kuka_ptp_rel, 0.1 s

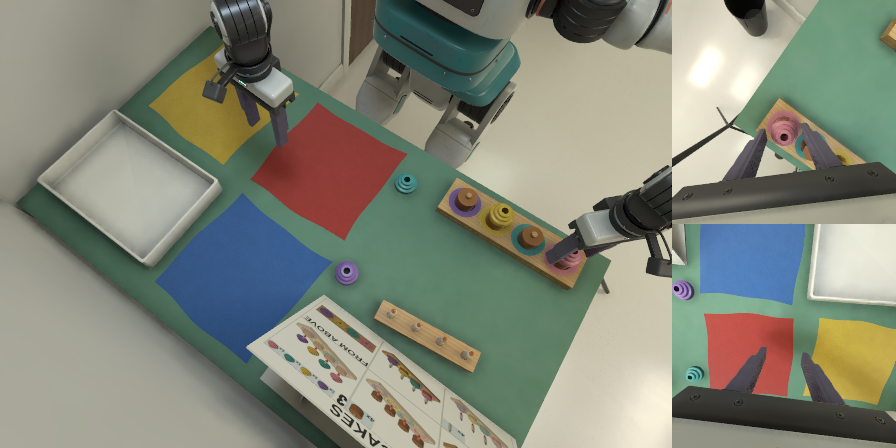R joints 98 27 -89 92 -82 94 -115, 476 -105 916, 0 0 -100, 0 -100 0, 64. L joints 81 106 -85 122 90 -86 66, 279 484 841, 1 0 -100, 77 -64 0, 64. Torso joints 283. Base. Camera 749 289 1590, -28 -23 -93, -64 77 0

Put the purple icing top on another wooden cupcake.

L: PTP_REL {A1 -0.05, A2 0.06, A3 0.35, A4 0.02, A5 0.17, A6 -0.23, A7 -0.03}
